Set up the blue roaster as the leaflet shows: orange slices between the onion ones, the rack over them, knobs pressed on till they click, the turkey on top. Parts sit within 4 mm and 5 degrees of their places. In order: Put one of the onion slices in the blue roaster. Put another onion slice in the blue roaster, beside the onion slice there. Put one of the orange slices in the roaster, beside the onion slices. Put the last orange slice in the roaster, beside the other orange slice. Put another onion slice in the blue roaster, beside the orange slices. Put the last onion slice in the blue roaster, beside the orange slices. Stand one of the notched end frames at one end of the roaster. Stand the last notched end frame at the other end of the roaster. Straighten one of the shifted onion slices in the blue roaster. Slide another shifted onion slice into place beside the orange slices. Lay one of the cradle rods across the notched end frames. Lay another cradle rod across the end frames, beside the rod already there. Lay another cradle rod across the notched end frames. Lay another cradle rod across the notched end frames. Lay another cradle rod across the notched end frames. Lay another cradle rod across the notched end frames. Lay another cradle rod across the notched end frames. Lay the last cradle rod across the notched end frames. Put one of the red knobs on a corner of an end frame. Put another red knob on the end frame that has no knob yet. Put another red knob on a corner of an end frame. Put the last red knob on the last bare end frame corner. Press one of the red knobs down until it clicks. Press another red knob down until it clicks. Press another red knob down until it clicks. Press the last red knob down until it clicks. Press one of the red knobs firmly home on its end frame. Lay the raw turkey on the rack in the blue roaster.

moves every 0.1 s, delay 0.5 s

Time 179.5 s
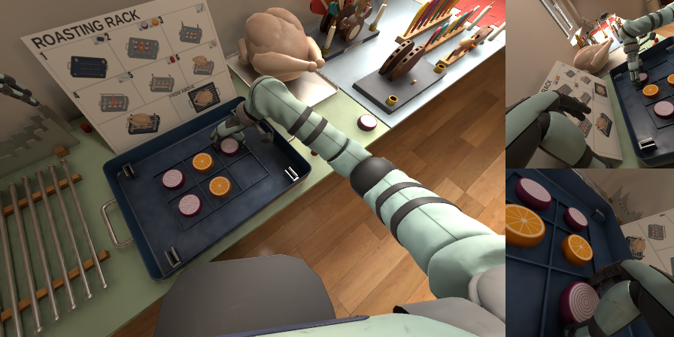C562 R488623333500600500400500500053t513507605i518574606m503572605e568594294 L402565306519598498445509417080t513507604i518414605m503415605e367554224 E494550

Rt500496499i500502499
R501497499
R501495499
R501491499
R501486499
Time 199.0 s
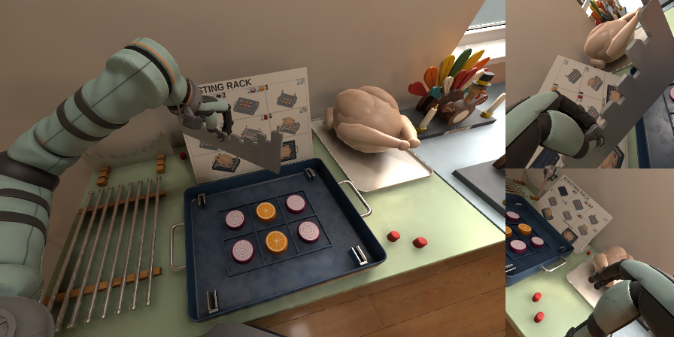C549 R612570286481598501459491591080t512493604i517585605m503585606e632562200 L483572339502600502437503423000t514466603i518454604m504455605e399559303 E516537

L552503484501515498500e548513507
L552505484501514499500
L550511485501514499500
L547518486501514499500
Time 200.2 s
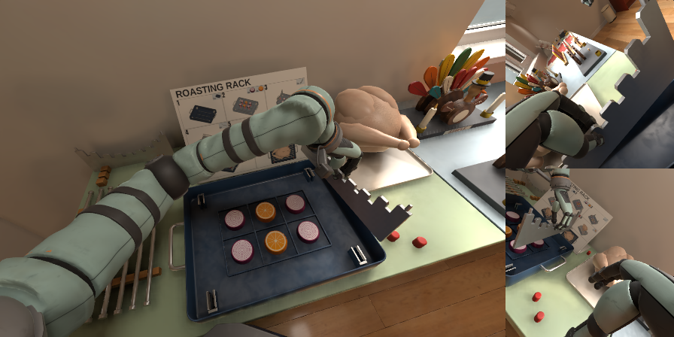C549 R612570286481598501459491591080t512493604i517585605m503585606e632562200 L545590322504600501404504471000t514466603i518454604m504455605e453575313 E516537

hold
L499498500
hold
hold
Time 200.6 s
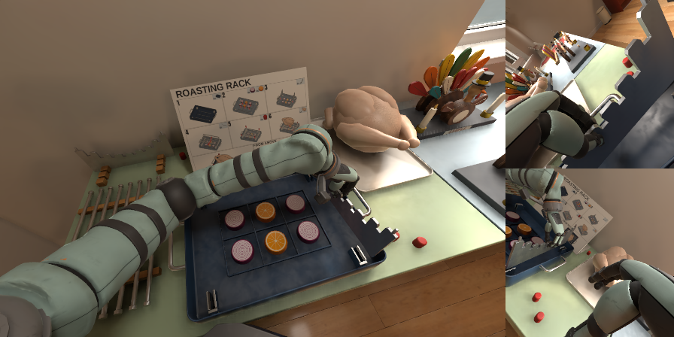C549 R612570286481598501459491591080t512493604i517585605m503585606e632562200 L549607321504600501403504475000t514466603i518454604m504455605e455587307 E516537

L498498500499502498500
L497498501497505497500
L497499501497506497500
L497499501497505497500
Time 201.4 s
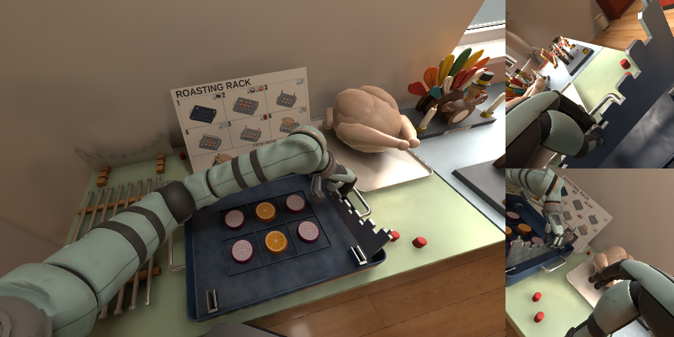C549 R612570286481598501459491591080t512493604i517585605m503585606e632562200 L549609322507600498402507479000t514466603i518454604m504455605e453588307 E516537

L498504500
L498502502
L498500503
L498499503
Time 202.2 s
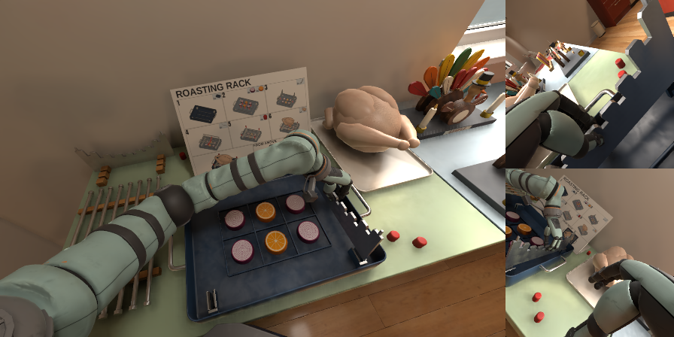C549 R612570286481598501459491591080t512493604i517585605m503585606e632562200 L548613323509600495402508483000t514466603i518454604m504455605e452590305 E516537

L499505499502500500500
L499507499502499500500
L498509499
L498509500501500500500
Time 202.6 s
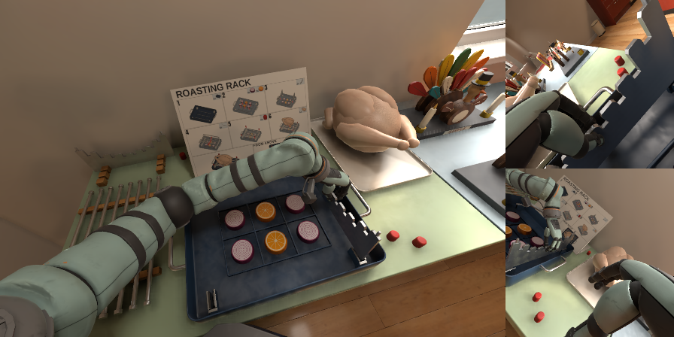C548 R612570286481598501459491591080t512493604i517585605m503585606e632562201 L548615323508600498402508483000t514466603i518454604m504455605e452591305 E516537

hold
L499500500
L499498499
Lt501467480m500516490
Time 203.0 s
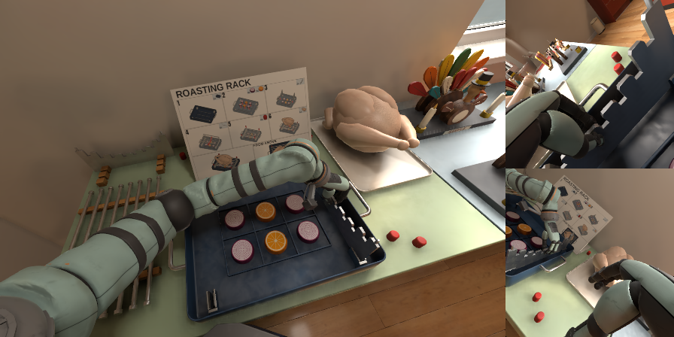C548 R612570286481598501459491591080t512493604i517585605m503585606e632562201 L548618322508600500402508483000t514466603i518454604m504455605e452593304 E516537

Lt500474486i499518490m500512493
Lt500491497i500507498m500504498
Lt500501500i500499500m501500500
L498495500i500499500m502499500
L498491500t500501500i500498500m501498500
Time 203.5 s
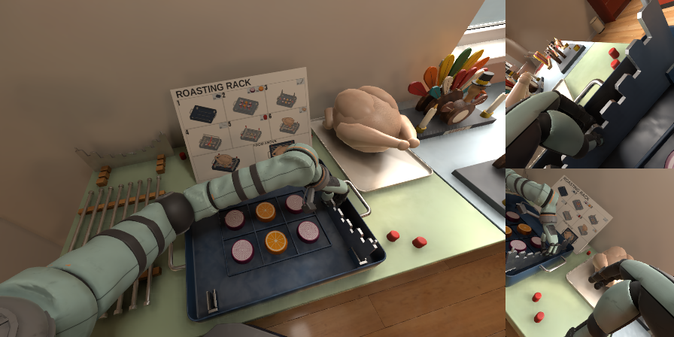C549 R612570286481598501459491591080t512493604i517585605m503585606e632562200 L548621323508600501402508483000t514466603i518454604m504455605e452594303 E516537

L497477500t500501499i500498499m501498499
L492465500500498500500t500506500i500494500m501493500
L477465502500494501500t500511500i500489500m500489499
L462472505499490500500t499510501i500492501m499491500e471493507
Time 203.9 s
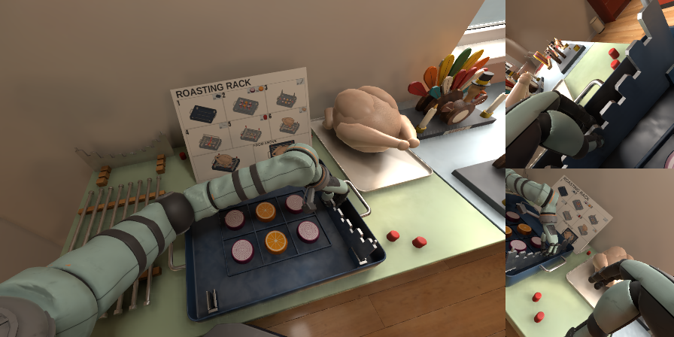C549 R612570286481598501459491591080t512493604i517585605m503585606e632562200 L548620323508600501402508483002t514468604i518453605m503454606e452594303 E516537

L451483507499487500500e461499501
L446493508499486501500e456500497
L445497508499485501500e454499494
L445498508499485501500e454498491
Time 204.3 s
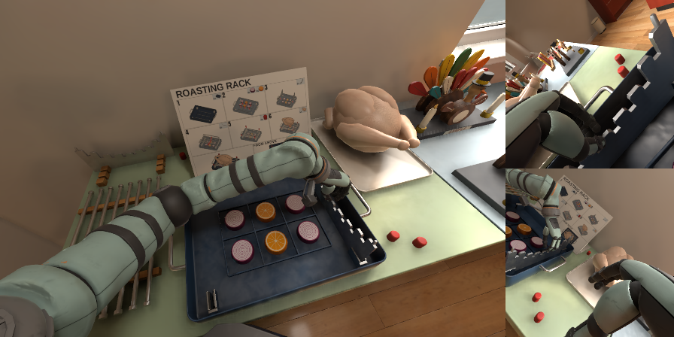C549 R612570286481598501459491591080t512493604i517585605m503585606e632562200 L547614323508600501402508483006t514469604i518451604m505451605e451590306 E516537

L445497508499485501500e454495488
L445497508499485501500e455493485
L444498509499485501500e456491483
L444498510499485501500e457489481
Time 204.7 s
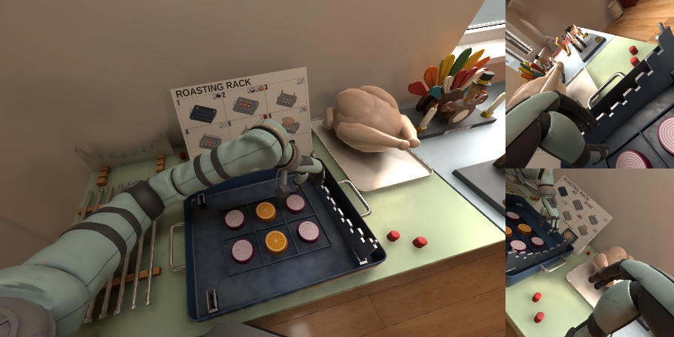C549 R612570286481598501459491591080t512493604i517585605m503585606e632562200 L527604326507600502407507464026t513480605i518441605m504442605e434588307 E516537

L445498512499485501500e461487479
L446498513498485501500e464486478
L446497514499485501500e466485477
L446498514499485501500e469484476
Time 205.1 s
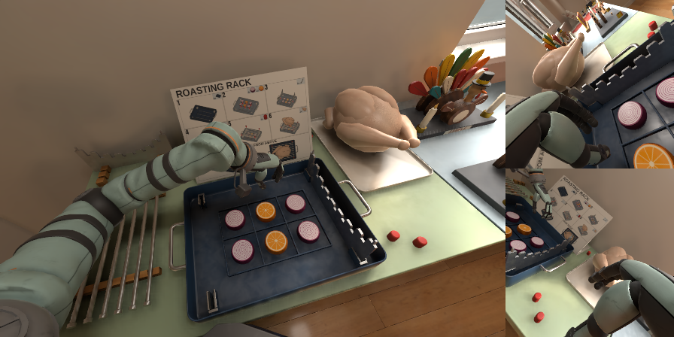C549 R612570286481598501459491591080t512493604i517585605m503585606e632562200 L504603330506600503417507444026t513480605i518441605m504441605e414586301 E516537

L447497516499485501500e473483477
L447497518500485502500e478484479
L447498519500485502500e482486480
L448498520499485501500e485487483
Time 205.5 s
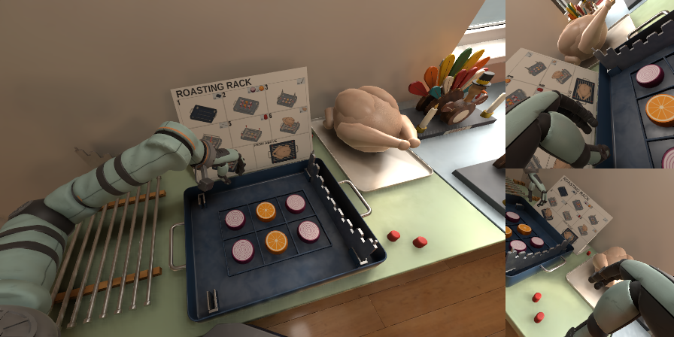C549 R612570286481598501459491591080t512493604i517585605m503585606e632562200 L480602335505600502432505427026t513480605i518441605m504441605e395581292 E516537

L449498521499485501500e489489487
L450498522500485501500e492492490
L450497523500485501500e495493494
L450497524500485501500e497495497
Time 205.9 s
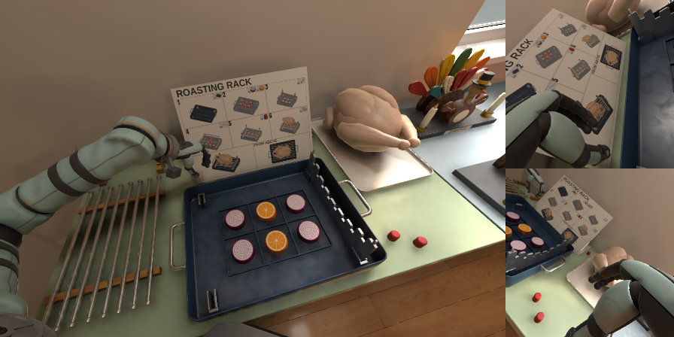C549 R613570286481598501459491591080t512493604i517585605m503585606e632562200 L457601342504600502450504413026t513480605i518441605m504441605e383573281 E516537

L451497525500486501500e500497501
L451498525500486502500e502498505
L451498525500485502500e504499508
L452497525500485501500
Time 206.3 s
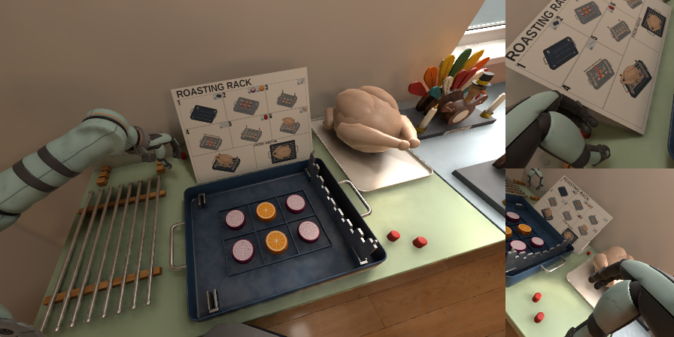C549 R613570286481598501459491591080t512493604i517585605m503585606e632562200 L435601352503600502471502404026t513480605i518441605m504441605e377568275 E516537

L451498525500485501500
L452502524500486501500
L458514521500488502500
L467527517500490502500
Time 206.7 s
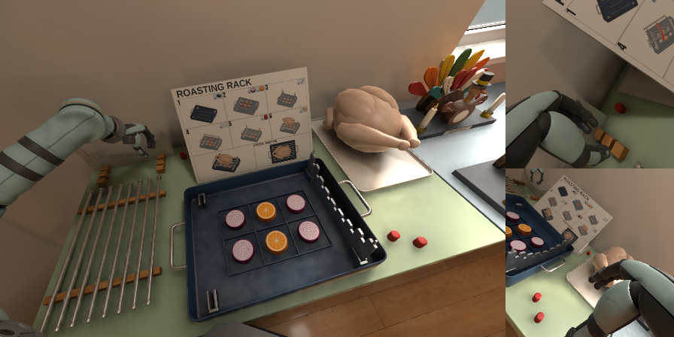C549 R613570286481598501459491591080t512493604i517585605m503585606e632562200 L413600363502600501492501400026t513480605i518441605m504441605e377566274 E516537

L481530510500493501500
L493526503
L498515499
L500504498501500501500
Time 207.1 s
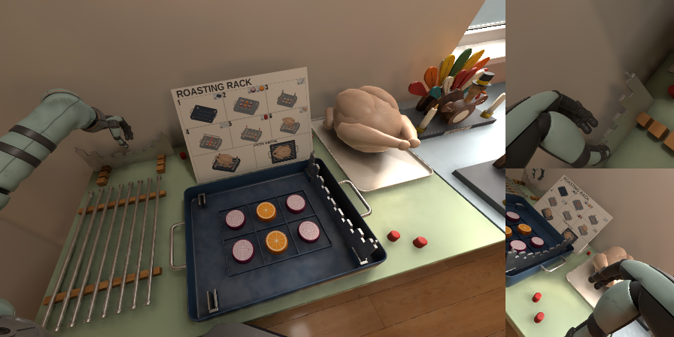C549 R613570286481598501459491591080t512493604i517585605m503585606e632562200 L395599374502600500511500401026t513480605i518441605m504441605e380566280 E516537

hold
hold
hold
hold
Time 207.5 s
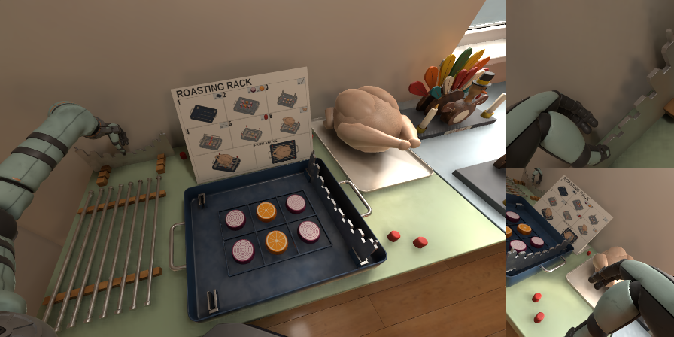C549 R613570286481598501459491591080t512493604i517585605m503585606e632562200 L383612380501600499524499403026t513480605i518441605m504441605e384572283 E516537

L500499499
hold
L500499499
hold
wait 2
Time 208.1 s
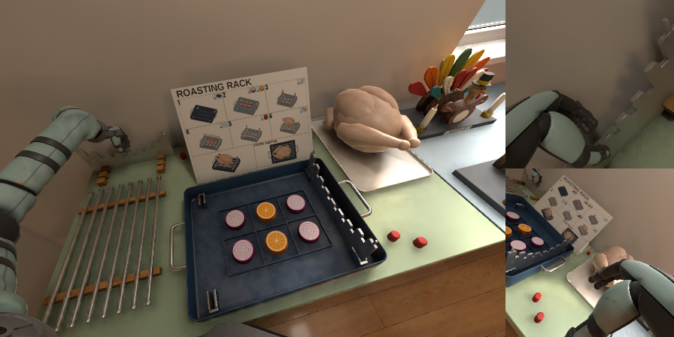C549 R613570286481598501459491591080t512493604i517585605m503585606e632562200 L383613380500600500524500403026t513480605i518441605m504441605e384572283 E516537

L500507500t500494500i500505500m500505500
L500516500
L500517500t500494500i500506500m500505500
L499513500t500495500i500506500m500505500
L500506499t500495500i500506500m500505500
Lt500495500i500506500m500505500
Lt500495500i500506500m500505500
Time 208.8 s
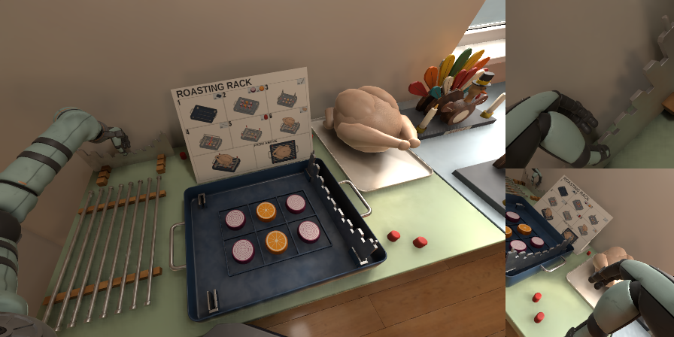C549 R613570286481598501459491591080t512493604i517585605m503585606e632562200 L383615380500600500524500403024t513479605i518443605m504442605e384573283 E516537

Lt500495500i500501500m500505500
L500499499t500499500m500505500
Lt501491497i499508497m500503498
Lt503476488i499519492m500507495
